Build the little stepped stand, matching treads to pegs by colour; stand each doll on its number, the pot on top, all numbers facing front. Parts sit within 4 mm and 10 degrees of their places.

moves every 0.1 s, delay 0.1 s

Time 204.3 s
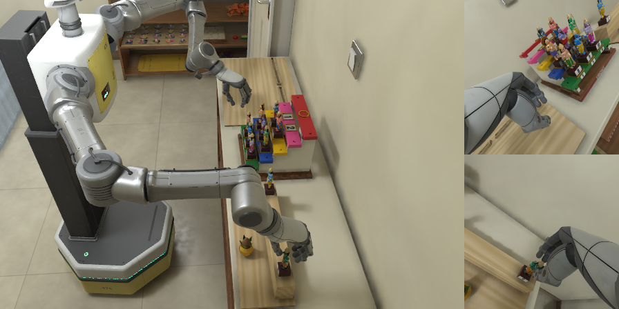C543 R538717390500600500600500507022t515532634i525570635m507569635r489570631e427665405 L509734574520598493409521535027t515471634i525428635m506427635r489427631e457664671

R499506502t501503500i500496500m500495500r500495500
Rt500503500m500495500r500495500
Rt500503500i500496500m500495500r500495500
Rt501503500i500496500m500495500r500495500
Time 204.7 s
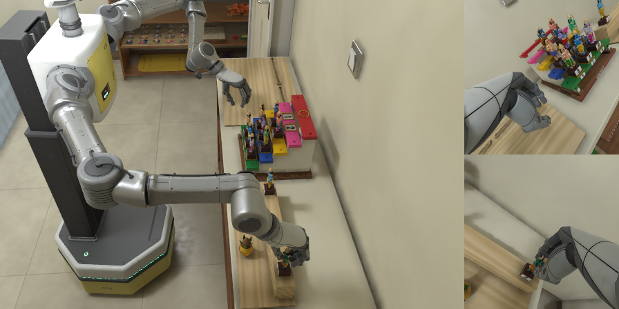C543 R538721390500600500600500507012t516536634i525566635m507563635r489564631e427668405 L509734574520598493409521535027t515471634i525428635m506427635r489427631e457664671

R499499501t501504500i500496500m500497500r500495500
Rt500499500i500496500m500500499r500495500
Ri500496500m500501499r500495500
Rt500504499i500499500m500497499r500497500
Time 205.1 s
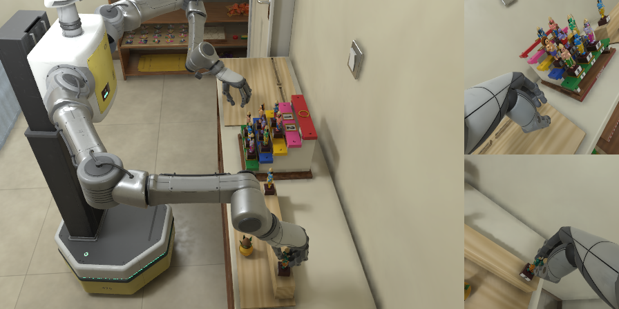C543 R538721390500600500600500507010t516536635i525562635m507561635r489558631e427668405 L509734574520598493409521535027t515471634i525428635m506427635r489427631e457664671

Rt501511497i499498499m500496499
R498497501t502514496i499497498m500495499
R499493502t501512497i499495498
R500486507t501511497m499495498e503493501
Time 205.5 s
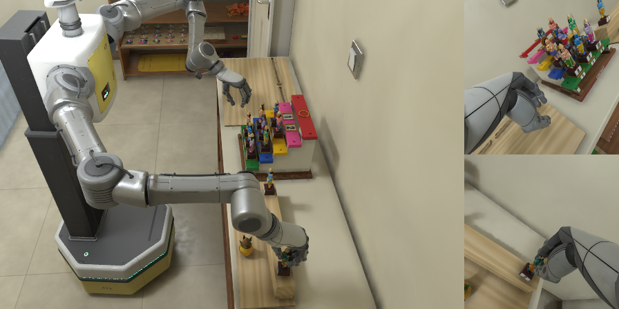C543 R538721390500600500600500507007t517538634i525562635m507561636r489556631e427667405 L509734574520598493409521535027t515471634i525428635m506427635r489427631e457664671

R501478515t501511497m499494497
R504473530499500500500t501511497i499494498
R507473544t501512496
R510474552499500501500t501512496
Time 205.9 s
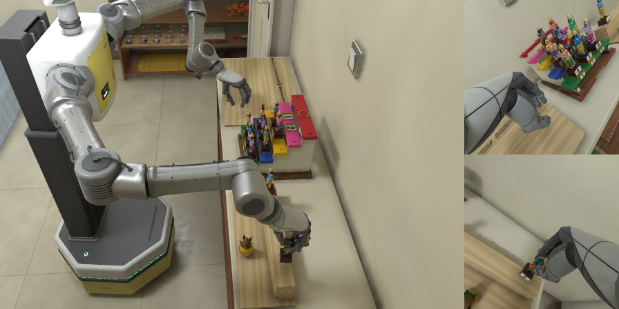C543 R540712398500600500600500507007t517538634i525562635m506561636r489556631e426664405 L509734574520598493409521535027t515471634i525428635m506427635r489427631e457664670

R510476555t501512496
R510478556t501512496e519492512
R510479556499500500500t501512496
R510480556t501512496
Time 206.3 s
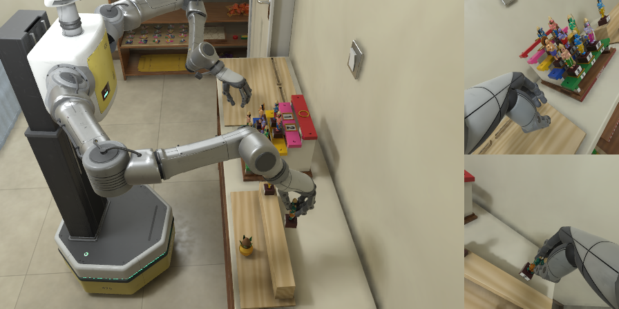C543 R545703420499600499600501506007t517538634i525562635m506561636r489556631e431660408 L509734574520598493409521535027t515471634i525428635m506427635r489427631e458664670

R510479556t501512496
R510481556500500501500t500512496
R510480555499499501500t500512496
R509480556499499501500t500512496
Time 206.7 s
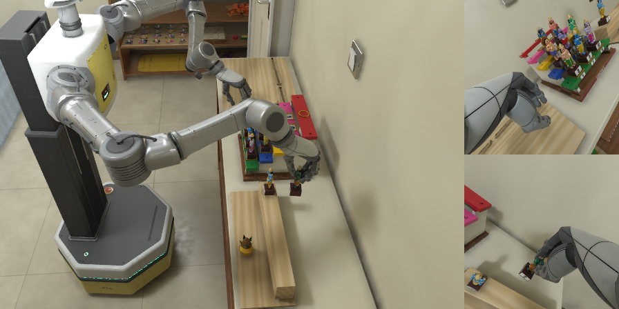C543 R550696443498600498600502506007t517538634i525562635m506561636r489556631e440658414 L509734574520598493409521535027t515471634i525428635m506427635r489427631e457664671

R509479555499500501500t500512496e528490528
R509478555499500501500t500512496m500494497
R509476554498500501500t500511496
R509476554498500501500t500511496
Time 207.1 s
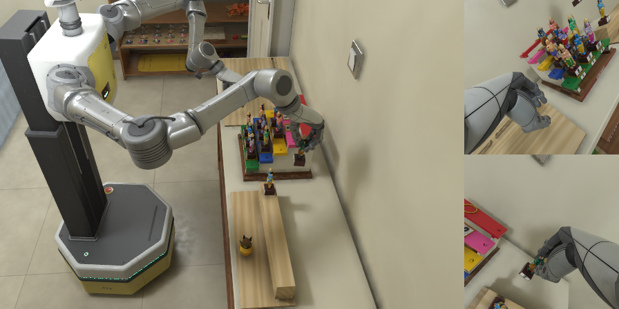C543 R554687465497600496600504507007t517538634i525562635m507561635r489556631e451654425 L509734574520598493409521535027t515471634i525428635m506427635r489427631e457664670

R508474553498500501500t500512497
R506474553497500501500t500512497
R503476554496500502500t500512497e522482545
R499485556496500502500t500512496
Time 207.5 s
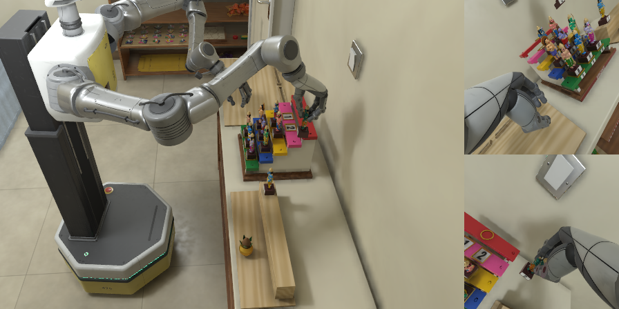C543 R558677487494600492600506506007t516538634i525562635m507560635r489556631e462649440 L509734574520598493409521535027t515471634i525428635m506427635r489427631e457664670

R494495558497500501500t500512496
R491508557497500501500t500512496
R491516551498500501500t500512496
R494523537499500501500t500512496
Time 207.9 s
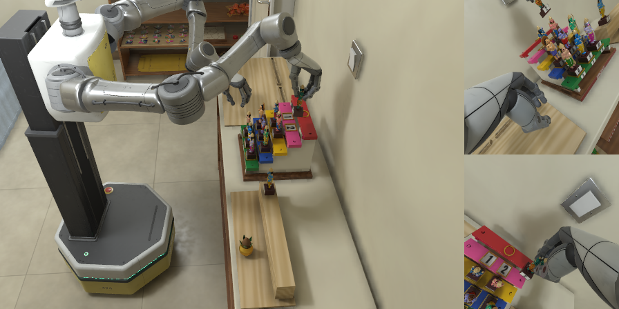C543 R556677511492599487599509506007t517538634i525562635m507560635r489556631e469646456 L509734574520598493409521535027t515471634i525428635m506427635r489427631e457664670

R498525520499499501500t500512496
R499519507t500512496
R499509501t500512496
Rt500512496
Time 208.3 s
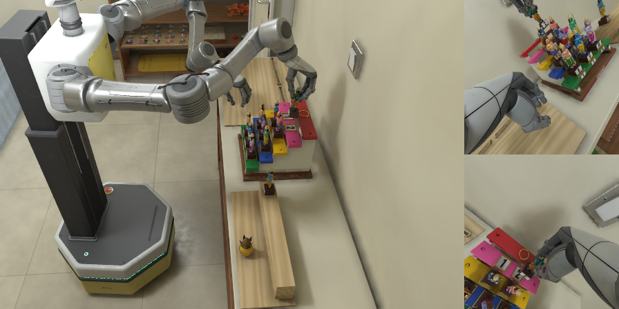C543 R556686519491599486599510506007t517538634i525562635m507561635r489556631e472650462 L509734574520598493409521535027t515471634i525428635m506427635r489427631e457664670

Rt500511496
Rt500511496
Rt500512497
Rt500512497
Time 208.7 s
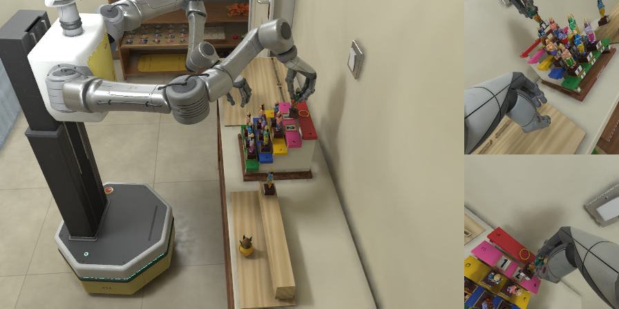C543 R556686519491599486599510506007t517538634i525562635m507560635r489556631e472651462 L509734574520598493409521534027t515471634i525428635m506427635r489427631e457664671

Rt500512497
R498499498t500512496
R498499497t500512496
Rt499512496e500498501
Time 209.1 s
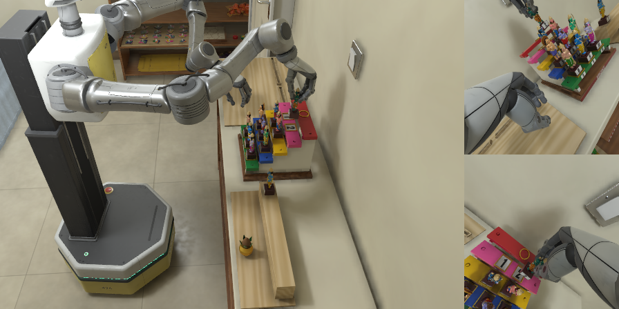C543 R556686519491599486599510506007t516538634i525562635m507560635r489556631e472651462 L509734574520598493409521534027t515471634i525428635m506427635r489427631e457664671

Rt499512496
Rt499511496
Rt499511496m499493497
R499499499t499512496
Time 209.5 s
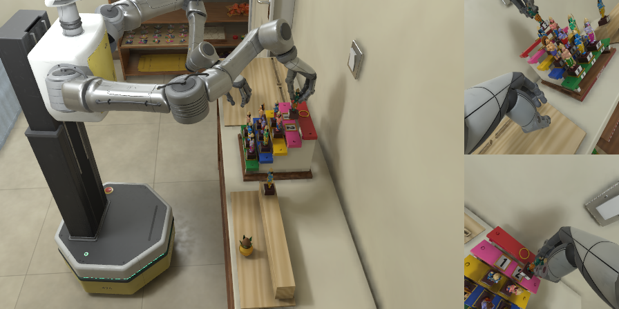C543 R556686518491599486599510506007t516538634i525562635m507560635r489556631e472650462 L509734574520598493409521534027t515471634i525428635m506427635r489427631e457664671

R499501498501497502500t499512496
R499505498501494503500t499512497
R498511498501493504500t499512497
R498516499500494503500t499512497
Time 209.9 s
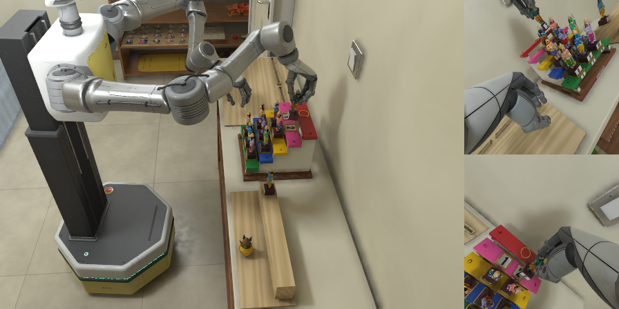C543 R556688518489598486598513512007t516538634i525562635m506560635r489556631e472651461 L509734574520598493409521535027t515471634i525428635m506427635r489427631e457664671

R498519499500496502500t499512496
R499519499500498501500t499512496
R499514499t499512496
R500506501t499512496
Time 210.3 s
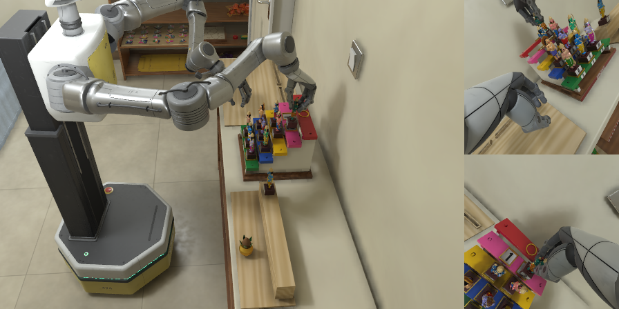C543 R556696518486598486597516517007t516538634i525562635m506560635r489556631e472655461 L509734574520598493409521535027t515471634i525428635m506427635r489427631e457664671

R501502504t499512496
R501500504501500499500t499512496
R498500498505500496500t499512496
R493500492508500493500t498512496
